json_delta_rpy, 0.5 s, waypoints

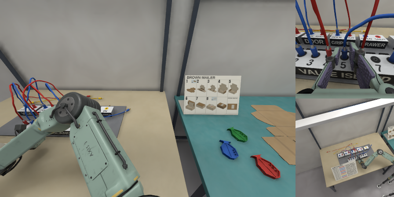R 618 554 74, 97 10 -23, 10 -99 0, 23. Base. Camera 244 3 515, 82 2 -57, 3 -100 0

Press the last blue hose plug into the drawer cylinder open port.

{"arm": {"position": {"x": -57.9, "y": -46.9, "z": 25.0}, "rotation": {"roll": -2.1, "pitch": 18.0, "yaw": 8.4}}, "base": {"forward": 0.1, "left": 0.2, "turn_left": 0.0}}
